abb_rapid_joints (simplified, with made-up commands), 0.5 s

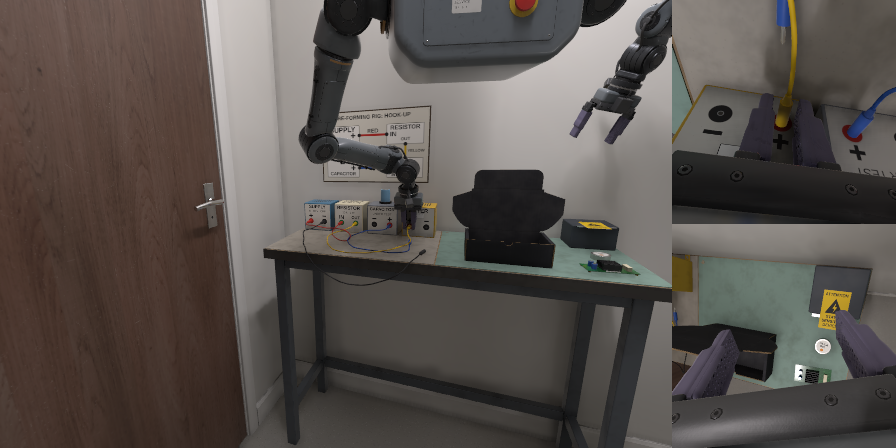R joints 39 124 -67 136 -31 7 -67, 288 -457 347, 37 20 -91, 1 -98 -21, 94. L joints 29 21 -63 86 -50 -59 94, 431 45 50, 27 -8 -96, 30 96 0, 22. Torso joints 714. Base. Camera -731 231 324, 97 7 -22, 7 -100 -3
T_ROB_R: MoveAbsJ [38.6,124.4,-67.0,136.2,-31.3,6.8,-67.4], v10, fine, tool0;
T_ROB_R: g_MoveTo 94.0;
T_ROB_L: MoveAbsJ [28.8,21.2,-62.9,86.4,-49.9,-58.8,93.5], v10, fine, tool0;
T_ROB_L: g_MoveTo 22.1;
Set_torso [714.0];
Set_base [0.0,0.0,0.0];

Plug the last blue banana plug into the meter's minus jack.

T_ROB_L: MoveAbsJ [24.1,23.9,-59.4,97.5,-59.2,-65.0,102.8], v150, fine, tool0;
Set_base [0.2,-0.1,0.0];
